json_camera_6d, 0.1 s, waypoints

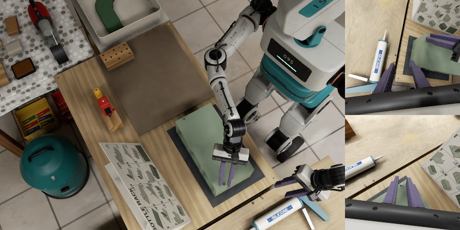R 206 265 1457, -7 84 53, -98 -16 12, 22. L 409 275 1367, -43 33 84, -71 -70 -8, 44. Base. Camera 1628, -5 -39 -92
{"right": {"position": [0.206, 0.265, 1.457], "rotation": [-0.188, 0.512, -0.838, -0.979, -0.162, 0.121], "gripper": 0.022}, "left": {"position": [0.409, 0.275, 1.367], "rotation": [-0.561, 0.632, -0.534, -0.709, -0.700, -0.085], "gripper": 0.044}, "base": [0.000, 0.000, 0.000]}

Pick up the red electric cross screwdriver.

{"right": {"position": [0.133, 0.209, 1.473], "rotation": [-0.268, 0.436, -0.859, -0.945, -0.294, 0.145], "gripper": 0.022}, "left": {"position": [0.408, 0.274, 1.366], "rotation": [-0.562, 0.630, -0.536, -0.708, -0.701, -0.081], "gripper": 0.044}, "base": [0.000, 0.000, 0.000]}
